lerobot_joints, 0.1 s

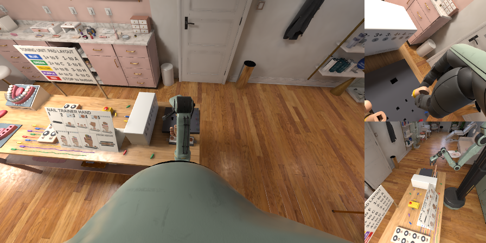R joints 8 15 124 8 -97 -22, 608 -34 1095, 11 -14 -98, 96 26 7, 2, tips 21 43 148, 23 73 150, 8 54 75, -14 51 67. Torso joints 752. Base. Head -6 55. Camera 102 -8 1722, 57 -6 -82, -10 -99 0
{"j1.pos": 7.6, "j2.pos": 14.5, "j3.pos": 124.4, "j4.pos": 7.5, "j5.pos": -97.3, "j6.pos": -22.0, "grip.pos": 2, "thumb_x.pos": 20.9, "thumb_y.pos": 42.6, "thumb_z.pos": 147.8, "index_x.pos": 22.9, "index_y.pos": 72.8, "index_z.pos": 150.1, "middle_x.pos": 8.3, "middle_y.pos": 54.1, "middle_z.pos": 75.3, "ring_x.pos": -13.6, "ring_y.pos": 51.3, "ring_z.pos": 66.9, "t1.pos": 752.5, "forward.pos": 0.0, "left.pos": 0.0, "turn_left.pos": 0.0, "pan.pos": -5.9, "tilt.pos": 55.0}

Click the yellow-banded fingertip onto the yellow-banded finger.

{"j1.pos": 2.2, "j2.pos": 13.8, "j3.pos": 128.8, "j4.pos": -2.1, "j5.pos": -100.3, "j6.pos": -12.7, "grip.pos": 0, "thumb_x.pos": 26.0, "thumb_y.pos": 73.7, "thumb_z.pos": 134.2, "index_x.pos": 27.1, "index_y.pos": 39.4, "index_z.pos": 134.9, "middle_x.pos": 8.3, "middle_y.pos": 53.7, "middle_z.pos": 76.0, "ring_x.pos": -13.6, "ring_y.pos": 51.3, "ring_z.pos": 66.8, "t1.pos": 752.4, "forward.pos": 0.1, "left.pos": 0.0, "turn_left.pos": 0.0, "pan.pos": -6.1, "tilt.pos": 55.0}
